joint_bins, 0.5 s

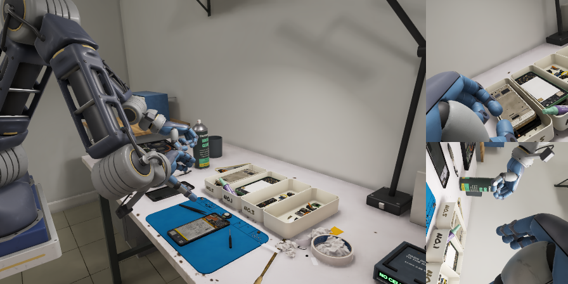R joints 46 31 -19 119 -98 -85 -13, 566 -399 161, 74 -1 -67, 35 86 37, 81, tips 13 -10 103, 18 89 104, 3 90 105, -11 90 102. L joints -34 28 -9 116 -18 -21 56, 703 -172 156, 15 -53 -83, -98 3 -19, 3, tips 15 -27 90, 16 -48 90, 6 -37 62, -9 -34 55. Torso joints 429. Camera 273 -933 418, 54 80 -27, 82 -57 -5

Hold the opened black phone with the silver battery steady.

105 141 122 130 68 165 86 255 128 128 128 128 128 128 128 128 128 128 128 128 80 165 90 115 150 152 84 15 128 130 129 127 125 129 128 128 128 128 128 129 128
